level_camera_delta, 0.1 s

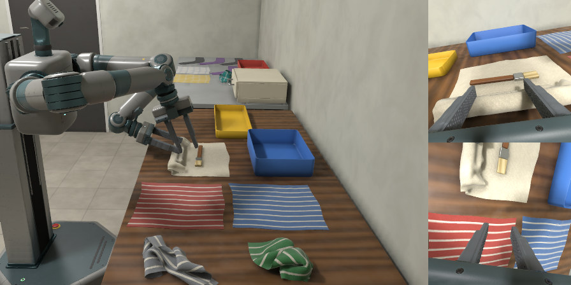R -78 535 1288, 35 94 0, 94 -35 0, 46. L -131 630 1531, 94 35 0, 0 0 -100, 100. Base. Camera 676, 1 37 93, 100 -2 0

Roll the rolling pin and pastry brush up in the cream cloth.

R500500500500500500500 L498496500499501502499 B500500500
